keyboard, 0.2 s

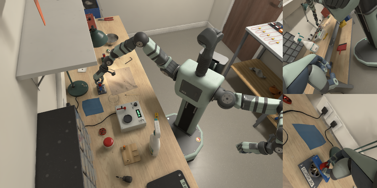R -292 1043 916, -1 100 0, -88 -1 -47, 6, tips 13 27 104, 13 53 105, 6 38 53, -9 36 47. L 583 1000 390, 0 100 1, 94 0 -35, 6, tips 14 -26 90, 15 -53 92, 5 -36 63, -9 -34 56. Base. Camera 1115, 2 79 62, 100 -2 0

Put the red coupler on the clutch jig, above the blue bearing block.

R> a1 f1 s1 x6 thumb 1 0 0 index 0 2 1 L> x1
